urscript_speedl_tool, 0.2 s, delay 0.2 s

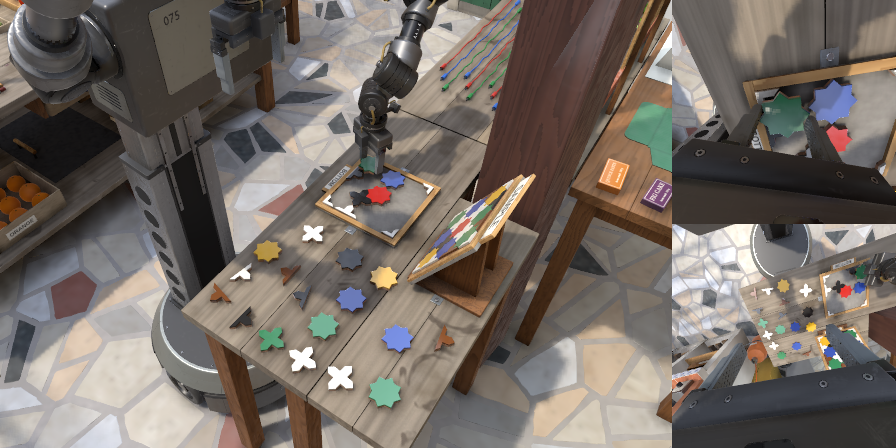R -138 547 830, 0 100 0, 63 0 78, 110. L 92 1033 1136, 0 100 0, 54 0 -84, 60. Base. Camera 1879, 0 75 66, 100 0 0

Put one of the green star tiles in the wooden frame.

speedl(in_tool([0.000, 0.000, 0.000, 0.00, 0.00, 0.00]), a=5) # right
rq_move(0) # right
speedl(in_tool([0.002, 0.000, 0.018, 0.00, 0.00, 0.00]), a=5) # left
rq_move(145) # left
set_base([0.000, 0.000, 0.00])
